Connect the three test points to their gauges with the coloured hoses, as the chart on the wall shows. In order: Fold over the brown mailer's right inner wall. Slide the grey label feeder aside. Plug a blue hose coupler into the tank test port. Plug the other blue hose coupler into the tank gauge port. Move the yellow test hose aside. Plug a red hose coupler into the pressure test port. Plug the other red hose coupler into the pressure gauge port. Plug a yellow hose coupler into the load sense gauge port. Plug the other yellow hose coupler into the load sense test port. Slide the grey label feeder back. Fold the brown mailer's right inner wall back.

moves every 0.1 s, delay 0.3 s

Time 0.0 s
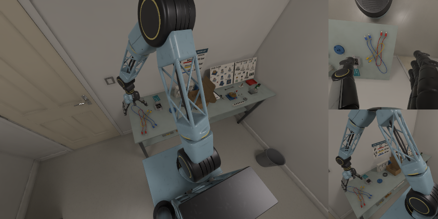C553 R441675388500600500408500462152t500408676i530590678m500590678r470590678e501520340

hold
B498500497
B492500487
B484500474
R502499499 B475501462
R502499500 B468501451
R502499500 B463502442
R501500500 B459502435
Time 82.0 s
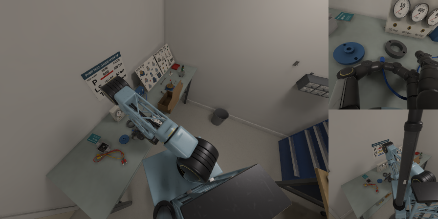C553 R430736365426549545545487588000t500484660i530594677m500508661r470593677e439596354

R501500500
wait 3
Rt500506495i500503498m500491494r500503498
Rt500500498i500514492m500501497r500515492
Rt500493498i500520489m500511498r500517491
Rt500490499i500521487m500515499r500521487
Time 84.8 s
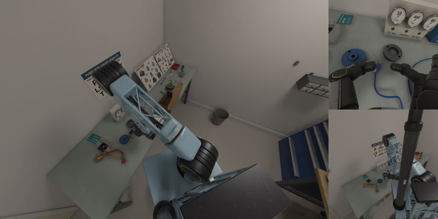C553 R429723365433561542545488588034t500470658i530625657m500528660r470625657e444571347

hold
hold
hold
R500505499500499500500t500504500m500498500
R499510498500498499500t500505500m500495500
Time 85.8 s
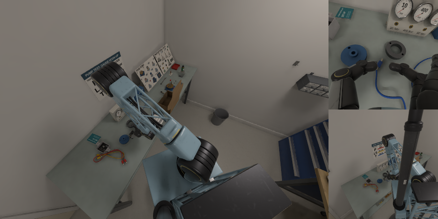C553 R428729364434564539542488590027t500474658i530624657m500524659r470623658e443572346

R500517498t500501499i500500499m500498499r500499500e494518503
R500513499t500500501i500502498m500503502r500502498e496513503
R501509500e497509502
R500505500
R500504500499500500500
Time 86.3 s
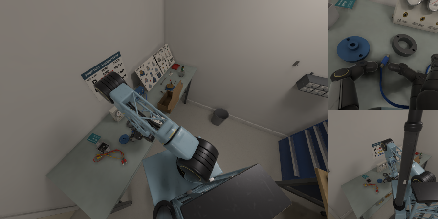C553 R427740362433564537539488591023t500474657i530623658m500521659r470623658e439586348

hold
Rt500502501m500498500r500499501
Rt500505501m500495500
hold
Rm500495500
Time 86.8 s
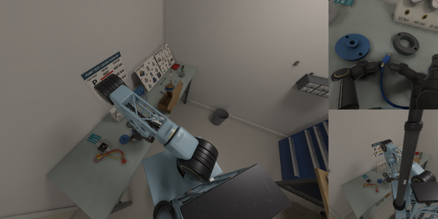C553 R427742362433564538539487591024t500475657i530625657m500523660r470626656e437588348

Rt500503500m500495500
Rt500503500m500495500
Rt500503500m500495500
Rt500504500m500495500
Rt500501500m500499500
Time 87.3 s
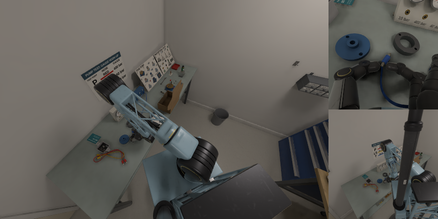C553 R427742362433564537539487591012t500480658i530625657m500516660r470626656e437588348

Rt500503498i500498502m500495497r500497503
Rt500503498i500495505m500494497r500494505
R501502501i500493506m500494497r500493506
Rt500503499m500495498r500493506
Rt500504498m500494497r500493506
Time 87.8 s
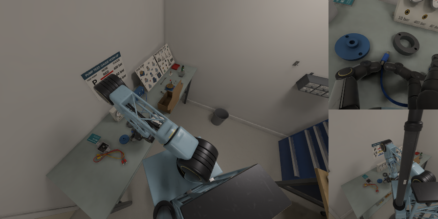C553 R427742362433564538539487591003t500483657i530624658m500510659r470625656e437588348

Rt500505498i500495503m500494497r500493506
R500500500500500500500t500506498i500494504m500493497
Rt500506497i500493505m500492496r500493506
Rt500507497i500494504m500491496r500492506
Rt500508496i500495503m500490495r500492506
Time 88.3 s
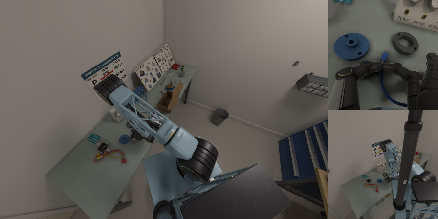C553 R427742362434564539539486591001t500484658i530615665m500508658r470623658e437589348

R500500500500500500500i500496503m500489494
Rt500509495i500496502m500488493r500492506
hold
Rt500510494i500496502m500486492r500492505
Ri500497502r500494504
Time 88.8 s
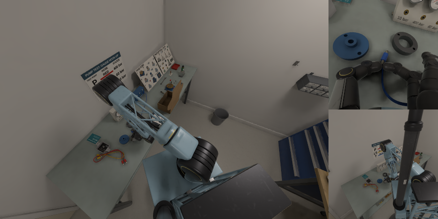C553 R427742362435564540539484591001t500484658i530607670m500508659r470616664e436588347

Rt500508495i500501500m500489494
Rt500501497i500511494m500500497r500502499
Rt500493499i500517488m500511500r500505496
Rt500490501i500514490m500515501r500505496
Rt500491501m500514503r500505496
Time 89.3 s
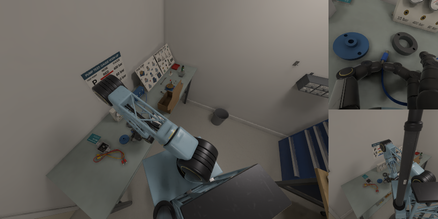C553 R427742362435564540539483591001t500484658i530604672m500508659r470615665e436588346

Rt500493501i500506495m500507501r500506494
Rt500494501i500505496
Rt500495501i500505496r500502498
Rr500503497
Rt500496502r500503497
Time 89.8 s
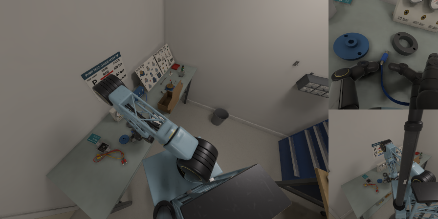C553 R427742362434564539539485591023t500476657i530620661m500523660r470622659e436588347

R500499500499500501500t500493502i500502498m500503500r500505496
R500497499498500502500t500490502m500505500r500503497
R501491499498500502500t500491501m500505500r500499500
R502483499t500498500r500505495
R505476498t500502499r500505495
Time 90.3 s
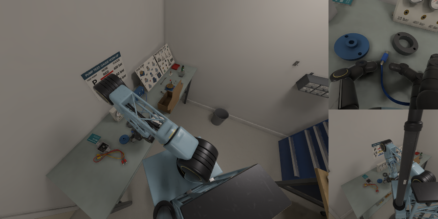C553 R427742362434564538539486591030t500471658i530623659m500524660r470621660e437588348

R509473496r500509492e508472495
R512474495t500503500r500505496e508474495
R512477495r500505496e508478496
R510483496t500501500r500502498e507484498
R507489497e505490500
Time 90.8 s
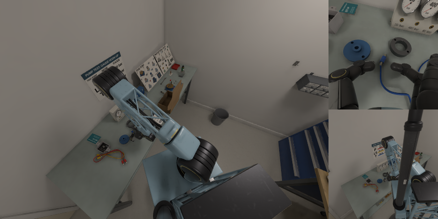C553 R430731361433564537539488591037t500468658i530623659m500528660r470622660e441578347

R504494499e502494500
R501498500r500502498e500498499
Re499500499
Rr500503497
hold
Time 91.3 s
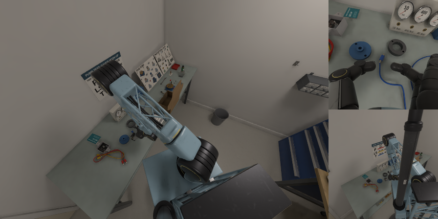C553 R434724359433564537539488591036t500469658i530623659m500528660r470623659e444571346

hold
R498504501t500502500i500502498m500498500r500502498
R495509502499500500500t500505500m500495500
R490516504499501500500
R487521505t500501499m500498499
R487524505500502500500t500504498i500500499m500493497r500501499e489523501
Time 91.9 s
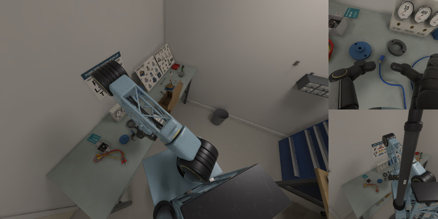C553 R434725359433564537539488591035t500470658i530623659m500528660r470622659e444571346

R488524505t500501500i500503497m500499500r500503497e489523500
R492521503t500501499i500503497m500496499r500503497e492521501
R496517501t500505498i500501499m500491497r500500499e494518502
R499513501t500500501i500505496m500502501r500505496e496514502
R500510500r500505496
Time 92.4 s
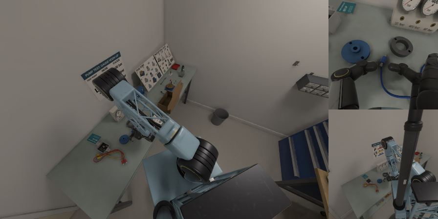C553 R427736362434564538541489590023t500475657i530619662m500521658r470620661e440581347

R501506500i500505496r500506495
R501504500i500504496r500503497
Ri500502498r500500499
Rt500502500m500499500r500501499
Rt500505500m500496500r500501499
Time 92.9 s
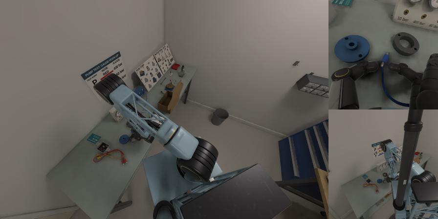C553 R426742362434564539541488590023t500475658i530623659m500522659r470624658e437588348

Rr500501499
Rm500496501
Rt500503501m500496501
Rm500495500
Rt500503501m500495500
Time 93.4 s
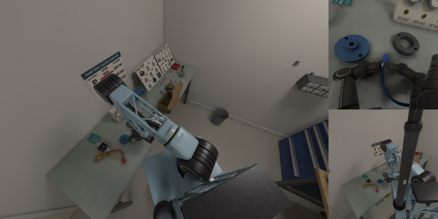C553 R426742362434564539541488590018t500479657i530624657m500520660r470624657e437588348

Rt500503500m500495500
Rt500504500m500495500
Rt500504500m500495500
Rt500502498i500499501m500495497
Rt500503498i500496504m500494497r500498502
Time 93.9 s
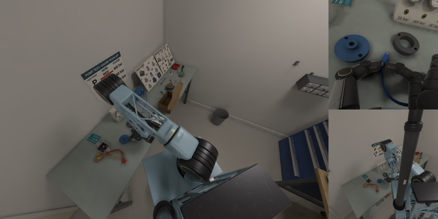C553 R426742362434564539541488590008t500482658i530624657m500514660r470624658e437588348

Ri500494505r500497503
Rt500503499m500495498r500496503
Rt500504498m500494497r500495504
Ri500495503m500493497r500494505
Rt500505497i500494504m500493496r500493506
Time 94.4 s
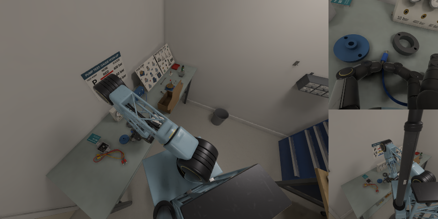C553 R426742362434564539541487590002t500484658i530621660m500509659r470624658e437588348

Rt500506497i500494505m500492496
R500500500500500500500i500495504m500491495r500493506
hold
Rt500507496i500498501m500489494r500492506
Rt500508496i500498501
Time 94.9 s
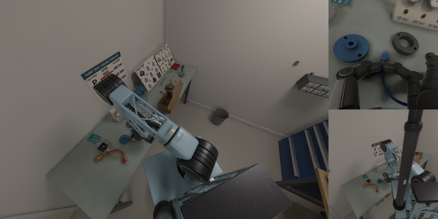C553 R426742362434564539541487590001t500484658i530613666m500509660r470623658e437588347

R500500500500500500500i500497502m500488493r500492506
Rt500509495i500496503m500487493
Rt500510495i500495503m500486492r500492506
hold
Rt500511494i500499500m500485491r500495504
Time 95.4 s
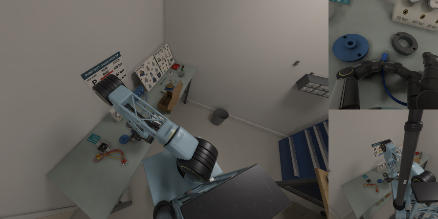C553 R427742362435565541541485590001t500485658i530609669m500509660r470619662e436588346

Rt500509494i500503498m500487492r500495504
Rt500503497i500511493m500496496r500500499
Rt500497499i500516489m500506499r500506495
Rt500495500i500515488m500509500r500507494
Rt500494500i500511491m500510501r500506495
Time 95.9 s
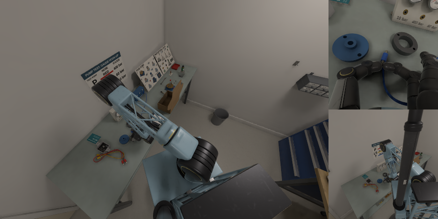C553 R427742362436565541541484590001t500485659i530605671m500509660r470617664e436588346

Rm500505501r500503497
Rt500496500
hold
R499500501499502501500
R498501501497505502500t500498501
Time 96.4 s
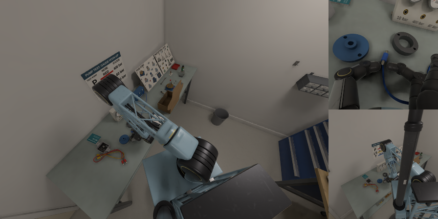C553 R426742362435565540541485590014t500481657i530624657m500518660r470623659e436588347

R497501502498507502500t500499501r500502498
R498502502498509501500t500501500r500502498
R498502501498508501500t500502500
R500503500r500503497
R501503499
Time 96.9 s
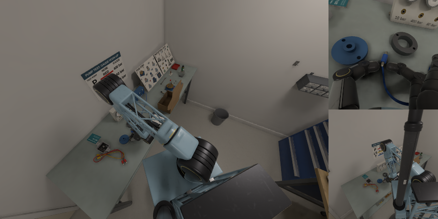C553 R425742363436564543546487588016t500478658i530625657m500518660r470624658e437587347

Rr500501498
R502503499t500503500m500496500r500500499
Rt500504500m500495500
Rm500495500
Rt500504501m500495500r500501499
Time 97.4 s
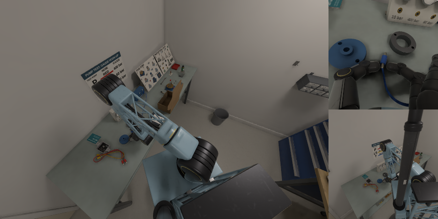C553 R425742364439564546551487585014t500480657i530625657m500518660r470625657e436587346

Rt500501500i500499501m500496498
Rt500506497i500494505m500488493r500497502
Rt500510494i500493506m500481489r500494505
Rt500512493i500492506m500480488r500490508
Ri500492506r500489509
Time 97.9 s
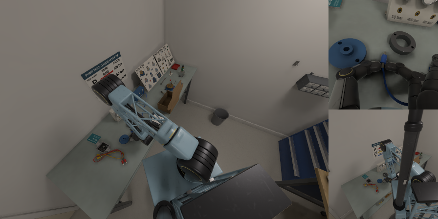C553 R425742364439564546551487585008t500483658i530624657m500514661r470624658e436587346

Rt500511495i500492506m500484491r500488509
Rt500511494i500492505r500488509
Rt500512493i500492505
Rt500513493i500492505m500483490
R498502498i500492505
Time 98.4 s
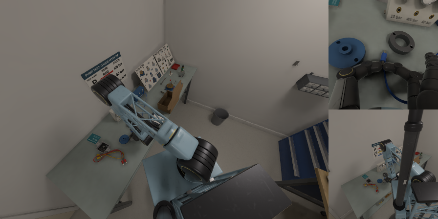C553 R425742364440564548552486584000t500485658i530612667m500509659r470619661e436587345

R498500498i500492505r500490507
R498494499t500513492i500493504m500482489
R499487500e508487504
R498477502e512475502
R497467506498499503500e517464500
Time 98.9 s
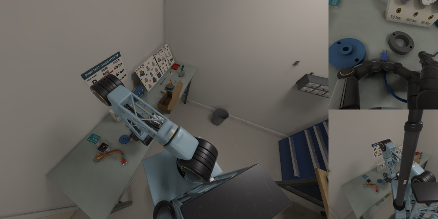C553 R425741364441565548552485584000t500486659i530600674m500509660r470614666e436586345

R493462514498497503500t500512492m500483490e523458502
R489462523498496504500t500511493m500485491r500505497e528458506
R484471532498495505500t500510494i500499500m500487493e529468513
R480484538497493505500t500508495m500488494e528484521
R478501540497492505500i500499500m500490495e522503528
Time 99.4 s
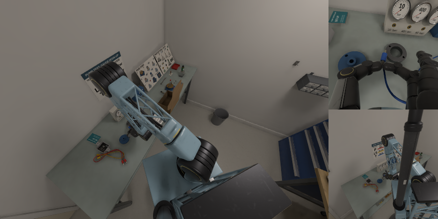C553 R423726367437563544550490586000t500486659i530597676m500509660r470602674e443571345

R479516539497493505500i500498500m500488493e514520531
R479525533498495504500t500510494m500486492e505531527
R479526526499496503500t500511493m500484490e499531520
R481521517t500512492i500501500m500482488
R484515511t500513491m500481487
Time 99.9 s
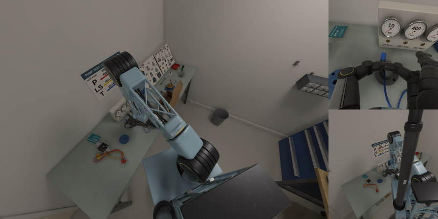C553 R412724386427559534541499591000t500486659i530594676m500509660r470606672e455566355

R488508506
R492503504
R496501502t500511493i500499500m500483489
Rt500508495i500498501m500489493
Rt500507496m500490494
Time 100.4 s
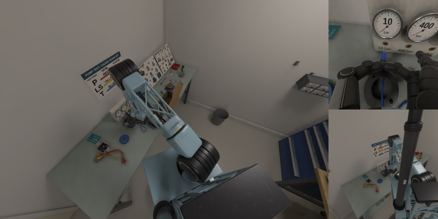C553 R403733394425558531538500592000t500486659i530595676m500509660r470606672e454577361

Ri500500501
Ri500501500
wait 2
R498499500498500500500
R495498502496500500500
R492497504495500500500
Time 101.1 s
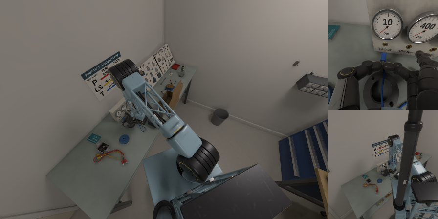C553 R402733394425558531539500592000t500486659i530594677m500509660r470606672e453577361

R491497505495500500500
R491497505496500500500
R492498505
R494500503
R496500502
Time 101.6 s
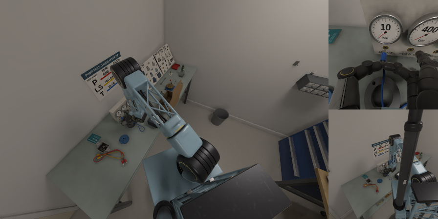C553 R399732396425560527539507592000t500486659i530594677m500509660r470606672e456576363

hold
R499499501
Rt500508495i500500499m500488493
Rt500507496m500489494
R499500500t500509495m500487492
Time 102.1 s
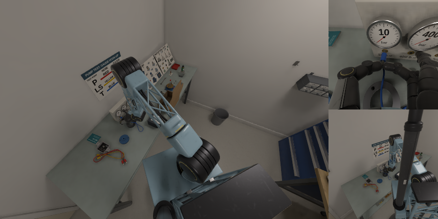C553 R396732397425561527539507592000t500486659i530594677m500509660r470606672e456575363

R499500500502501504500t500513492i500502499m500481488r500503498
R499501501504502510500t500516489m500476483e496518506
R499502502506503513500t500518487i500501500m500474480
R499501502507504515500t500519487m500473479
R498500502505503512500t500519486m500472480r500501499
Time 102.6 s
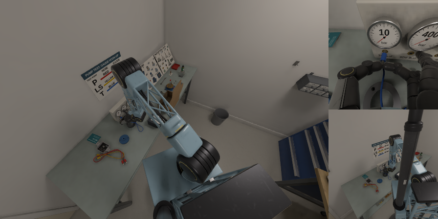C553 R396732397423557528539507592000t500486659i530595676m500509660r470606671e456576364

R496500503i500499500
R494499504
R493499504
R491499505
R489499505
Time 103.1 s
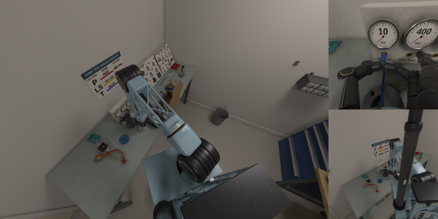C553 R395732397416541535541508591000t500486659i530595676m500509660r470604673e455588368

R488499506
R487499506
R488499506
hold
hold
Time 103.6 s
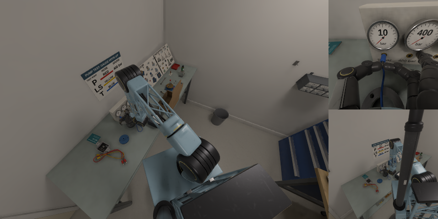C553 R394732398416541535542508591001t500485659i530595676m500509659r470603673e455588368

hold
R493499504
R496500502
R497501502
R496501503
R494500504
R492500505
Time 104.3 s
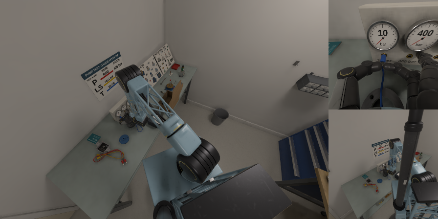C553 R394732398416541535542508591000t500485659i530595676m500509660r470603673e455588368

R490500506e495501496
R488500506
R489500505501500500500
hold
hold
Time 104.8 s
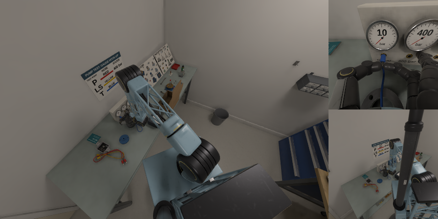C553 R394732399416541535542508591001t500485659i530596675m500509660r470603673e454588368

R496499502
R500499500
R502500499
R504500498
R504500498
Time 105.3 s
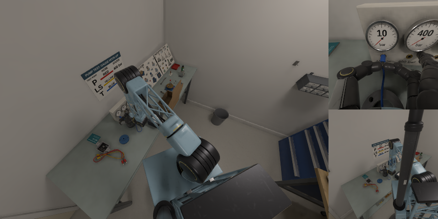C553 R393732399416541537543507590000t500485659i530596675m500509660r470603673e454589367

Rt500520486m500472479
hold
hold
hold
R502500499t500520486i500499501m500471478r500506496
Rt500514490i500507497m500479485
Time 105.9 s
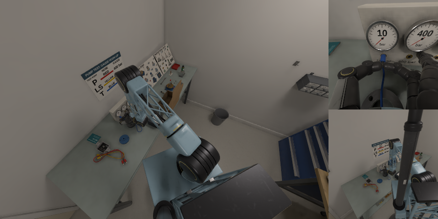C553 R394732399416540536542507590000t500486660i530596675m500509661r470603673e455588368

Rt500502495i500520489m500496494r500512491
Rt500494498i500522486m500508498r500518486
Rt500492499i500519487m500511499r500518486
Rt500492500i500512490m500511501
Rt500496500i500507494m500505501r500508493
Rr500507494
Rr500503497
